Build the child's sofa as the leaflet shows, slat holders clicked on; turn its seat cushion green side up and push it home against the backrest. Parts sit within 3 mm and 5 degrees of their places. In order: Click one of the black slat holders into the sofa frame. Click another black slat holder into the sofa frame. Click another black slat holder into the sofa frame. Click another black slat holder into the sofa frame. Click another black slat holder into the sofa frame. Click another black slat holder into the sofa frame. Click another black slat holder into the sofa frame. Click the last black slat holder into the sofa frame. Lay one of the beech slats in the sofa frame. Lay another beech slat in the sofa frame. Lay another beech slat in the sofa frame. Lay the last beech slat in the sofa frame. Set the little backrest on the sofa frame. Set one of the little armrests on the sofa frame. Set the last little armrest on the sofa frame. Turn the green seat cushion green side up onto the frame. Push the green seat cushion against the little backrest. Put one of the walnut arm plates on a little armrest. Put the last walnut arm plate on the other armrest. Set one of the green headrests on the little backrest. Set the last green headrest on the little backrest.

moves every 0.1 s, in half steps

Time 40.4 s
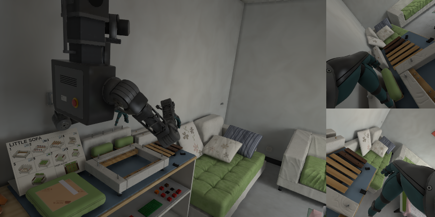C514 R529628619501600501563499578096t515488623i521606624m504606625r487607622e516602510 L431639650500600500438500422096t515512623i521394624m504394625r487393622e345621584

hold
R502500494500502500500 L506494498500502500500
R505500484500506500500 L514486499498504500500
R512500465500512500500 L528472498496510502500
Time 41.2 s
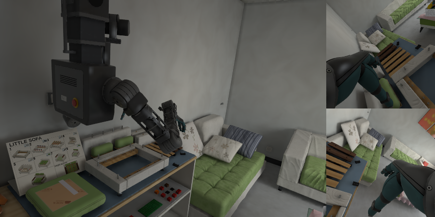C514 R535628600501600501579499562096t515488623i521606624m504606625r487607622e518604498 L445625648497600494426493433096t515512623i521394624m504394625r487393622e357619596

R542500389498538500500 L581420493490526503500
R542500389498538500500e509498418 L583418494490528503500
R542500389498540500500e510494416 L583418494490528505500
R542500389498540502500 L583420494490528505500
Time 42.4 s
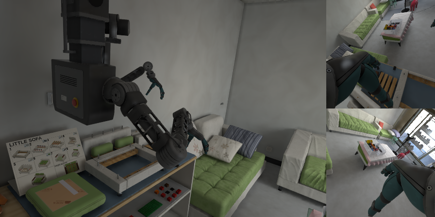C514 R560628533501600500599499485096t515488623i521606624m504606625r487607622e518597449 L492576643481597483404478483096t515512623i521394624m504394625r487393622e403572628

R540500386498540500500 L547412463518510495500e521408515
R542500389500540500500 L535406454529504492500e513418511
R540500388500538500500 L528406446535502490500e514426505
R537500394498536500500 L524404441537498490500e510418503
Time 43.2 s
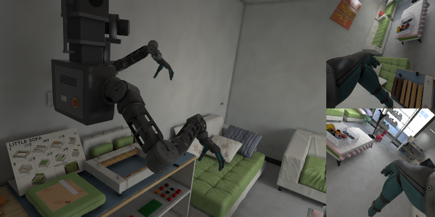C514 R574628497500600500583500445096t515488623i521606624m504606625r487607622e507592432 L505537623491595529402498479096t515512623i521394624m504394625r487393622e410536628

R505500488 L524408441537498490500e522410463
L522406443539498491500
L524406443539498491500
L526408442539500491500
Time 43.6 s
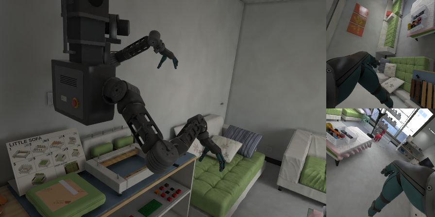C514 R574628497500600500583500444096t515488623i521606624m504606625r487607622e507592432 L510518613496585553403509478096t515512623i521394624m504394625r487393622e415520620

L524408443539498491500
L524408443539498491500e514422435
L524410443537498490500e501406426
L521416449535500492500e491408423
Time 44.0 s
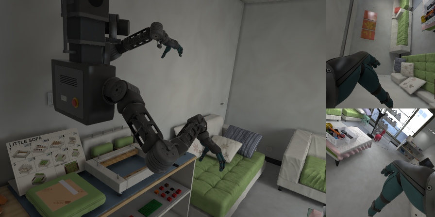C514 R574628497500600500583500444096t515488623i521606624m504606625r487607622e507592432 L515499602500568573404521481096t515512623i521394624m504394625r487393622e418504607

L519428455530500494500e489424425
L514444467524500494500e492444439
L510460477516500495500e493464457
L505478488510500497500e495482478
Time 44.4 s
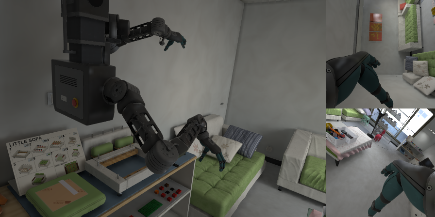C514 R574628497500600500583500444096t515488623i521606624m504606625r487607622e507592432 L518488596502556583405526484096t515512623i521394624m504394625r487393622e417492594

L502490494
hold
hold
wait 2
Ri501500500r500489501
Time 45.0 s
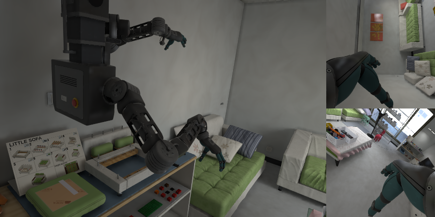C514 R574628497500600500583500444096t515488623i521606624m504606625r487607622e507592432 L518488596502555584405527484096t515512623i521394624m504394625r487393622e417491592

Ri502500500m501500500r500458494
Rm502500500r502436467
Ri502500500m502500500r503447447
Rr502475456
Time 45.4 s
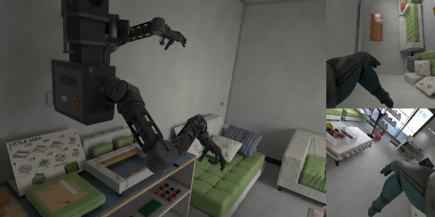C514 R574628497500600500583500444096t515488623i523605624m506606625r490540582e507592432 L518488596502555584405527484096t515512623i521394624m504394625r487393622e417491593

Rr501495477
Rr500499493
Rr500500495
Rr500501496 B501500503
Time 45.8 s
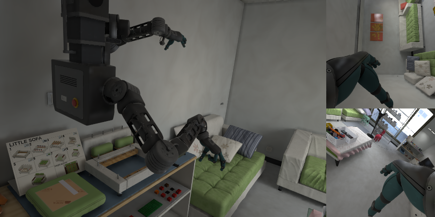C514 R574628497500600500583500444096t515488623i524605624m506606625r490539568e507592432 L518488596502555584405527484096t515512623i521394624m504394625r487393622e417491593

B504500510
B508500520
B513500531
B517499541
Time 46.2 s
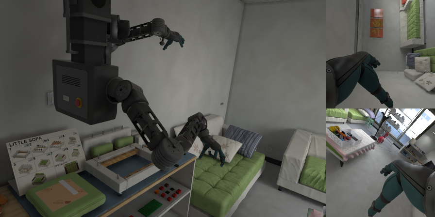C514 R576628507500600499586500448096t515488623i524605624m506606625r490540566e513592439 L516488603498555584406527480096t515512623i521394624m504394625r487393622e415491595

B521499550
B525498559
B529497567
B532495573
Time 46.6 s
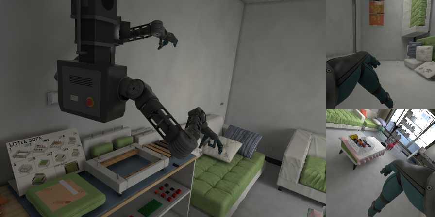C514 R582628546500600499594499465096t515488623i524605624m506606625r490540566e530592464 L505488630483555582411527463096t515512623i521394624m504394625r487393622e408491602

B534493578
B535490583
L500500500 B536488586
B536486587
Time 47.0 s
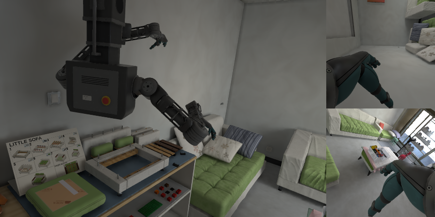C514 R582628596501600499599499488096t515488623i524605624m506606625r490540566e550592502 L487488659464555576422527443096t515512623i521394624m504394625r487393622e400491610

B536483587
B534481586
B532480584
B529480580
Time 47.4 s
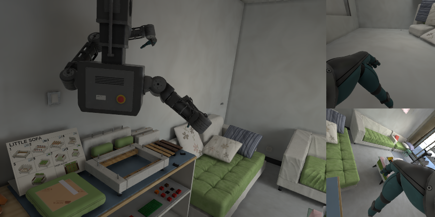C514 R573628643501600499599499512096t515488623i524605624m506606625r490540566e563592545 L466488682447555565438527427096t515512623i521394624m504394625r487393622e392491614

B525480575
B521480569
B518482561
B515484553
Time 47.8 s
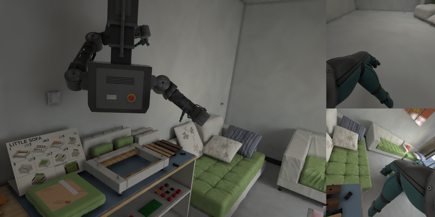C514 R560628676501600500595499530096t515488623i524605624m506606625r490540566e569592580 L448488694436555554453527416096t515512623i521394624m504394625r487393622e387491613

B512486544
B508489534
B506492523
B503496513
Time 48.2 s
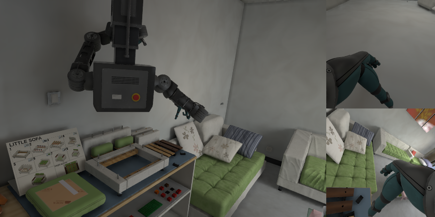C514 R553628690501600500592499538096t515488623i524605624m506606625r490540566e569592598 L439488698432555548460527412096t515512623i521394624m504394625r487393622e386491612

hold
hold
hold
hold
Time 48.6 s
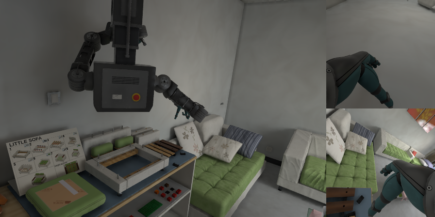C514 R552628690501600500592500539096t515488623i524605624m506606625r490540566e569592599 L438488698431555548461527412096t515512623i521394624m504394625r487393622e385491612

R502512500500502500500t500505501i500493501m500494500
R504526498t500512501i500485501m500488500
R508548497500504500500t500512501i500486501m500488500
R512566497500508500500t500513500i500489500m500488500
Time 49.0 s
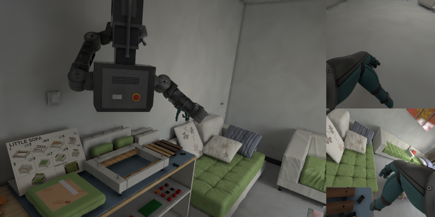C514 R553635690500600500593500537079t515499624i524591626m506595625r490540566e569594598 L438488698431555548461527412096t515512623i521394624m504394625r487393622e386491612

R516586495500510500500t500512500i500490500m500488500e489518489
R518598497500512500500t500506500i500496500m500489500e487520491
R520606495500512500500t500506500i500496500m500495500e480524493
R518608495502512500500t500501500i500500499m501500500e476528496
